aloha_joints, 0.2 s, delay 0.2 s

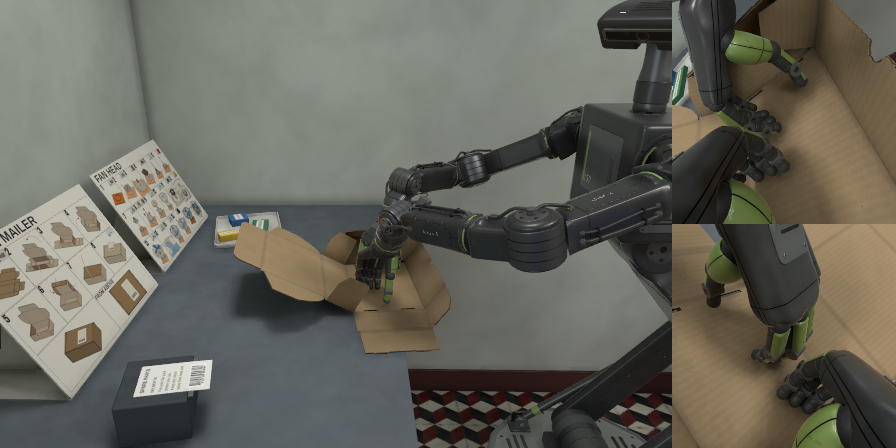R joints 59 27 -63 83 57 -68 21, 547 -71 23, -17 1 -99, 85 50 -14, 51, tips 15 14 124, 21 80 125, 4 80 125, -13 80 122, -28 82 109. L joints 76 23 -89 71 89 -52 -30, 562 38 22, 7 13 -99, -29 95 10, 67, tips 15 -4 125, 20 -84 125, 4 -89 126, -12 -90 121, -27 -92 108. Torso joints 384. Base. Camera 610 1115 605, 5 -93 -36, -100 -4 -2
[1.323, 0.395, -1.545, 1.241, 1.550, -0.902, -0.526, 0.70, 0.015, -0.004, 0.125, 0.020, -0.084, 0.125, 0.004, -0.089, 0.126, -0.012, -0.090, 0.121, -0.027, -0.092, 0.108, 1.032, 0.464, -1.108, 1.452, 0.990, -1.191, 0.364, 0.53, 0.015, 0.014, 0.124, 0.021, 0.080, 0.125, 0.004, 0.080, 0.125, -0.013, 0.080, 0.122, -0.028, 0.082, 0.109, 0.384, 0.000, 0.000, 0.000]

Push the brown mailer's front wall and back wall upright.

[1.312, 0.375, -1.568, 1.207, 1.539, -0.917, -0.529, 0.76, 0.015, -0.004, 0.125, 0.021, -0.096, 0.125, 0.004, -0.089, 0.126, -0.013, -0.089, 0.122, -0.027, -0.092, 0.108, 1.039, 0.473, -1.102, 1.468, 1.025, -1.223, 0.351, 0.89, 0.015, 0.001, 0.124, 0.021, 0.093, 0.125, 0.004, 0.118, 0.122, -0.013, 0.094, 0.122, -0.028, 0.094, 0.108, 0.384, 0.000, 0.000, 0.000]
